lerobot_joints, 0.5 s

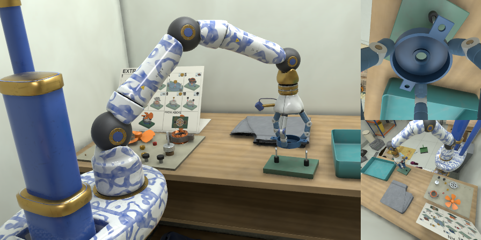R joints 32 41 -17 77 11 64 -49, 461 -372 110, -2 -1 -100, 100 -2 -2, 69, tips 0 -43 146, 37 22 146, -37 21 146. Torso joints 483. Base. Camera -686 -712 595, 80 52 -32, 51 -85 -10
{"j1.pos": 31.6, "j2.pos": 41.1, "j3.pos": -17.3, "j4.pos": 77.3, "j5.pos": 11.4, "j6.pos": 63.8, "j7.pos": -48.9, "grip.pos": 49, "thumb_x.pos": 0.0, "thumb_y.pos": -42.6, "thumb_z.pos": 146.2, "index_x.pos": 36.9, "index_y.pos": 22.0, "index_z.pos": 146.1, "middle_x.pos": -36.7, "middle_y.pos": 21.2, "middle_z.pos": 146.3, "t1.pos": 483.0, "forward.pos": 0.0, "left.pos": 0.0, "turn_left.pos": 0.0}

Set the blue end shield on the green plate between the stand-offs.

{"j1.pos": 31.9, "j2.pos": 42.3, "j3.pos": -17.3, "j4.pos": 76.9, "j5.pos": 11.8, "j6.pos": 62.6, "j7.pos": -48.5, "grip.pos": 38, "thumb_x.pos": 0.0, "thumb_y.pos": -26.4, "thumb_z.pos": 142.5, "index_x.pos": 16.9, "index_y.pos": 10.0, "index_z.pos": 140.4, "middle_x.pos": -14.6, "middle_y.pos": 8.5, "middle_z.pos": 139.4, "t1.pos": 483.0, "forward.pos": 0.0, "left.pos": 0.0, "turn_left.pos": 0.0}
